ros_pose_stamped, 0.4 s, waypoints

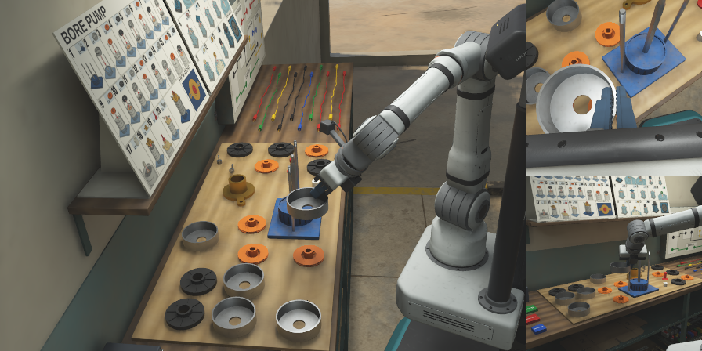R 311 329 181, 63 -10 -77, -15 -99 0, 5. Base. Camera -178 1279 871, 48 -71 -51, -86 -51 -9
pose: {position: {x: 0.3109, y: 0.3295, z: 0.1808}, orientation: {x: 0.938, y: -0.072, z: 0.339, w: 0.025}}
gripper: {position: 0.0046}
base: {forward: 0.0000, left: 0.0000, turn_left: 0.000}

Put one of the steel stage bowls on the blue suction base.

pose: {position: {x: 0.3557, y: 0.2480, z: 0.2579}, orientation: {x: 0.937, y: -0.073, z: 0.340, w: 0.026}}
gripper: {position: 0.0003}
base: {forward: -0.0001, left: 0.0000, turn_left: 0.000}
